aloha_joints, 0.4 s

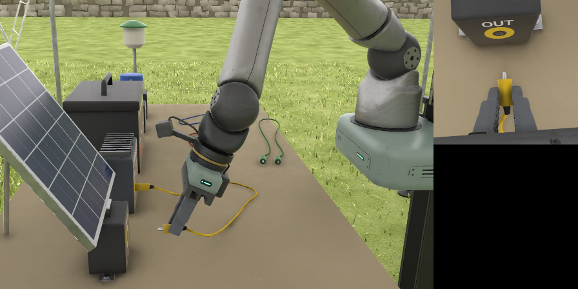R joints -21 50 26 98 108 -35 -84, 548 351 844, 42 0 -91, 1 -100 0, 14. Torso joints 532. Base. Camera 560 1111 1230, -10 -95 -31, -100 10 2
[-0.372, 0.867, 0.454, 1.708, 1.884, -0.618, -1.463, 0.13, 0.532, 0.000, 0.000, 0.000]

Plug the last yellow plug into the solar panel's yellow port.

[-0.377, 0.893, 0.443, 1.685, 1.870, -0.608, -1.451, 0.00, 0.532, 0.000, 0.000, 0.000]
